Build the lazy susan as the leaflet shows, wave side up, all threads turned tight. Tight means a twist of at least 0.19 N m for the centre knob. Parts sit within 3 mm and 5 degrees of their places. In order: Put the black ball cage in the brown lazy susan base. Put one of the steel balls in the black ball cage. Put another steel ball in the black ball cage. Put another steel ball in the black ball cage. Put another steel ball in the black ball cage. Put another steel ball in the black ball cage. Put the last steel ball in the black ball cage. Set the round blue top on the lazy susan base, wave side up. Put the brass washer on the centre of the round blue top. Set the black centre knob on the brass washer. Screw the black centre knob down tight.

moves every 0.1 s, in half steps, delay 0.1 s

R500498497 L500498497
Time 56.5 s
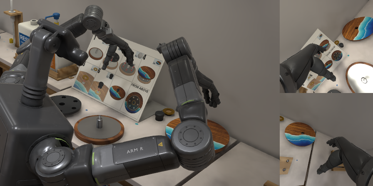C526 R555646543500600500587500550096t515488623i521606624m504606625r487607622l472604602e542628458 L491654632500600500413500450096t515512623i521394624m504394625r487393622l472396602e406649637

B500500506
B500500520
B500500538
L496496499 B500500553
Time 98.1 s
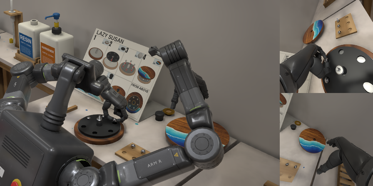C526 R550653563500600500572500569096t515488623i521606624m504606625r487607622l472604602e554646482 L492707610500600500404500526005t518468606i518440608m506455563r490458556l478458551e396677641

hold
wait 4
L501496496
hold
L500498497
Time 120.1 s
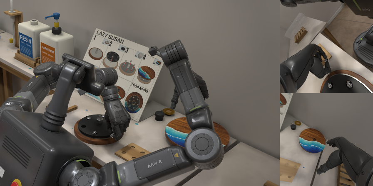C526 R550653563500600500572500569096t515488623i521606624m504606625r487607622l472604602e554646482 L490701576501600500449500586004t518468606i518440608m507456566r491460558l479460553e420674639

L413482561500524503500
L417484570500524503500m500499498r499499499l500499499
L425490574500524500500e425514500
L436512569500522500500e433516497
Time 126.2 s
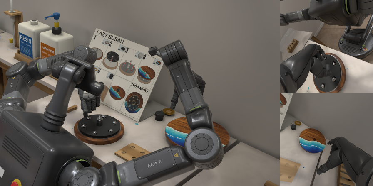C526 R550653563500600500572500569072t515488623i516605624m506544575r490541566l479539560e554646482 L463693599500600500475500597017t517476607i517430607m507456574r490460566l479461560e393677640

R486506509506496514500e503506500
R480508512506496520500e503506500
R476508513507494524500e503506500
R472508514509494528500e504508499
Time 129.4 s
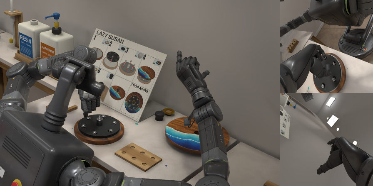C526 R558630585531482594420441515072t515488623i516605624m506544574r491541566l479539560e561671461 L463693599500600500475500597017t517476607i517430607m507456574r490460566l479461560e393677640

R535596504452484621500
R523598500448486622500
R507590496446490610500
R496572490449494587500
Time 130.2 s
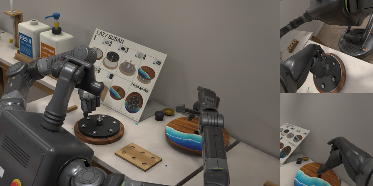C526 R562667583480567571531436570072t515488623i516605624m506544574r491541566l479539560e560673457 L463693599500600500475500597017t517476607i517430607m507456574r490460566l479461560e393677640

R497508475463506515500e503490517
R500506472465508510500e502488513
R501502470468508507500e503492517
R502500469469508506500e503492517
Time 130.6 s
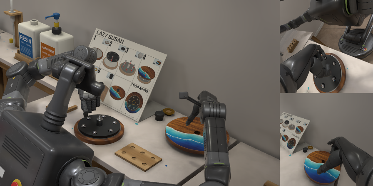C526 R562670577475580555540457581072t515488623i516605624m506544574r491541566l479539560e560672458 L463693599500600500475500597017t517476607i517430607m507456574r490460566l479461560e393677640

R504500467470510507500e502490513
R502496466472510506500e502488516
R501496465475510506500e502492513
R501496467477510506500e502492513
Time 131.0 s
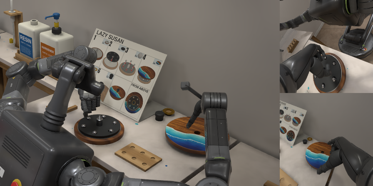C526 R563670570474588539547477585072t515488623i516605624m506544574r491541566l479539560e560670461 L463693599500600500475500597017t517476607i517430607m507456574r490460566l479461560e393677640

R501494470480510503500e500490508
R501494470480508503500e502494513
R501494473483508503500e502496510
R500496477486506503500e502498510
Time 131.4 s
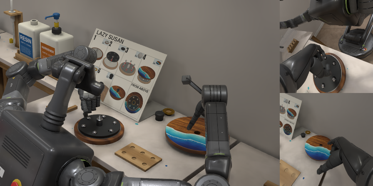C526 R563670563473592527553491584072t515488623i516605624m506544574r491541566l479539560e560668462 L463693599500600500475500597017t517476607i517430607m507456574r490460566l479461560e393677640

R500494480489506503500
R498494482490506502500
R500496486493504502500
R498496490494502500500
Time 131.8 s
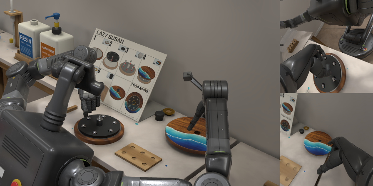C526 R564669559472594520558500582072t515488623i516605624m506544574r491541566l479539560e560667463 L463693599500600500475500597017t517476607i517430607m507456574r490460566l479461560e393677640

hold
hold
hold
R514512508501500501500 L511498506499486501500t499506499i499494500
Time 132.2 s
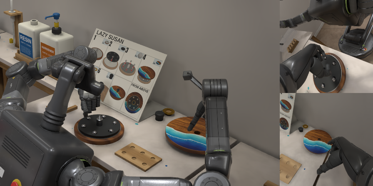C526 R564669558472594518558502581072t515488623i516605624m506544574r491541566l479539560e560667463 L463693599500600500475500597017t517476607i517430607m507456574r490460566l479461560e393677640

R531528522504498504500 L527496512497474503500t498511503i498489504
R549546536504496507500 L534498517494468503500t498515511i498484513
R560554545506496508500 L538498518493464504500t499515516i499483517
R567562549507496507500 L537498517493462504500t501517514i500486513
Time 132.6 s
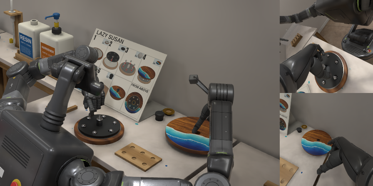C526 R570674562469593519557502582072t515488623i516605624m506544574r491541566l479539560e561670465 L467692601498600498461502592032t515485611i515419613m507456574r490460566l479461560e394677640

R569562550507496507500 L538496518493462504500t502518507i500485505
R569562550507496507500 L537496517493462504500t502516501i501487500
R569562550507496507500 L538496515493462504500t499510499i500491498
R567564549507496507500 L538496515494462503500t498505499
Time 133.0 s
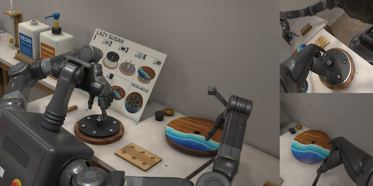C526 R584688573463590522554502584072t515488623i516605624m506544574r491541566l479539560e563676475 L475692605496600491437504578064t517507624i515398625m507456574r490460566l479461560e395677640

R564560546507496507500 L540496516494462503500e507494501
R553548538506496506500 L538498515493462502500e506490500
R537532528 L540498514493462502500
R517514514503500500500 L538494512493462502500
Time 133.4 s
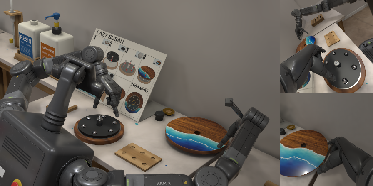C526 R597700583456587524551502586072t515488623i516605624m506544574r491541566l479539560e563682489 L484692608496599485418506557069t515512623i515399625m507456574r490460566l479461560e397676641

L537496511492460503500
L540498511492460503500
L540498511493462502500
L540498511493462502500
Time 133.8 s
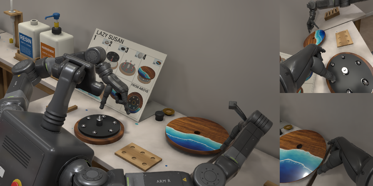C526 R599703585456586525551501586072t515488623i516605624m506544574r491541566l479539560e562682492 L493692611499598478405506532069t515512623i515399625m507456574r490460566l479461560e399674641

L538496509492460500500
L538498507493462499500e516486498
L538498507493462499500
L540496505492462500500
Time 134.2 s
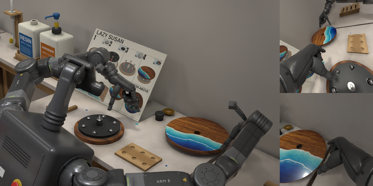C526 R599703585456586525551501586072t515488623i516605624m506544574r491541566l479539560e562682492 L502692613506596473400507501069t515512623i515399625m507456574r490460566l479461560e402671640

L540498505492460500500
L538496504493460499500
L540496502493462499500
L538498501493462499500
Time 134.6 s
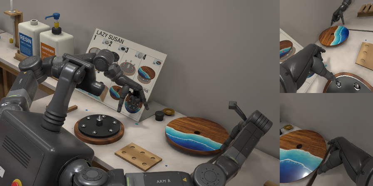C526 R599703585456586525551501586072t515488623i516605624m506544574r491541566l479539560e562682492 L510692614513595471403506475069t515512623i515399625m507456574r490460566l479461560e406669640

L540498499491462497500
L538496498491460497500e535480492
L538496498491460497500e537478491
L540496497493460496500
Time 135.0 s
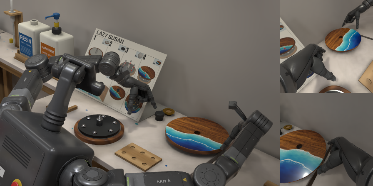C526 R599703585456586525551501586072t515488623i516605624m506544574r491541566l479539560e562682492 L520691615524592470416504447069t515512623i515399625m507456574r490460566l479461560e414665638

L540498494493462496500
L541498492493462496500
L540500494493460496500
L538502492494460494500
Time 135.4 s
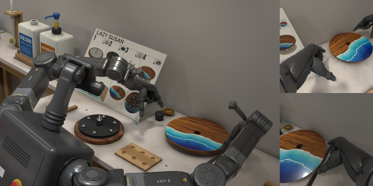C526 R599703585456586525551501586072t515488623i516605624m506544574r491541566l479539560e562682492 L528691614533590473431503428069t515512623i515399625m507456574r490460566l479461560e421663637

L539508491493462493500
L538520490493462493500e556498479
L537534491493464496500e558504478
L525542494494474497500e542512485
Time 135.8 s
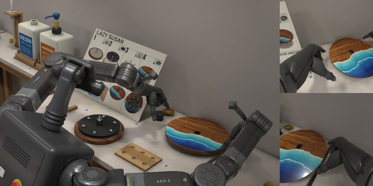C526 R599703585456586525551501586072t515488623i516605624m506544574r491541566l479539560e562682492 L538695613544587480457501410069t515512623i515399625m507456574r490460566l479461560e435661632

L514546497497486497500
L503530500499494499500
hold
hold
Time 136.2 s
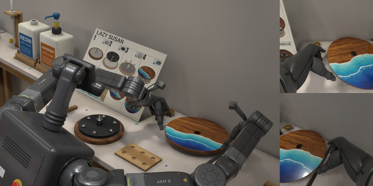C526 R600703585456586525551501586072t515488623i516605624m506544574r491541566l479539560e562682492 L542702612547586482465500406069t515512623i515399625m507456574r490460566l479461560e438664631

hold
hold
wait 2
L496498501
hold
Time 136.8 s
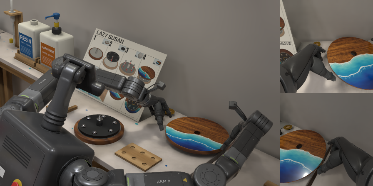C526 R600703585456586525551501586072t515488623i516605624m506544574r491541566l479539560e562682492 L542702612547587482466499406069t515512623i515399625m507456574r490460566l479461560e438664631

hold
hold
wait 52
R500508500 L500508500
R503518503500498500500 L501520501
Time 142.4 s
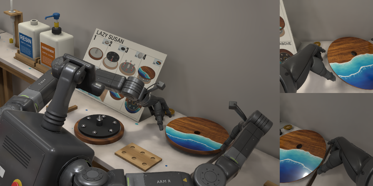C526 R600703585456586525551501586072t515488623i516605624m506544574r491541566l479539560e562683492 L542703612547586482466499406069t515512623i515399625m507456574r490460566l479461560e438664631

R501530501 L501530501
R499532501 L500532500
R497528500e500510500 L499528499
R496518499 L497522500
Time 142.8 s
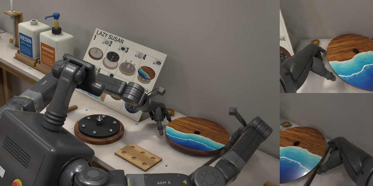C526 R600709585456586525550501587072t515488623i516605624m506544574r491541566l479539560e562685493 L542709612547587482466499406069t515512623i515399625m507456574r490460566l479461560e439667632

R496508499 L496510501
hold
L497498500
hold
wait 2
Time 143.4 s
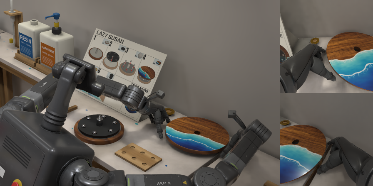C526 R600711585456586525550501587072t515488623i516605624m506544574r491541566l479539560e562686492 L542711613547587482466499406069t515512623i515399625m507456574r490460566l479461560e439669632

R490498502 L504498496
R483498506 L511498491
R480498506 L514500491
R483498506 L513498493e514496491
R484498504 L508498494i500495499
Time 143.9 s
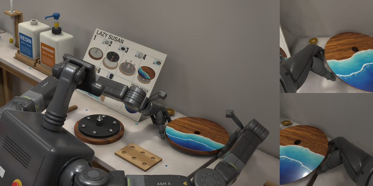C526 R598712586456586525550501587072t515488623i516606624m506544574r491541566l479539560e562686491 L544712611547587482466499406069t515512623i515399625m507456574r490460566l479461560e441670631

R486496506 L507498493i501494498
L506498494i503495499
Lt501501500i504497499
Ri503498501 L501496499
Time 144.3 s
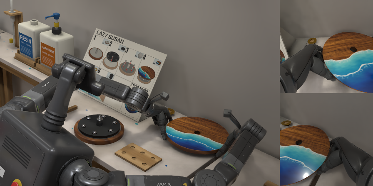C526 R597712586456586525551501586073t515488623i513607623m506544574r491541566l479539560e562686490 L546712611547587483466499406072t514512623i512393623m507456574r490460566l479461560e443669630

Ri504498501 Lt502500500i505500501
hold
R490494502i505498501 L501494496i505499501
R490490502i505497502 L501490496t502499501i505501501
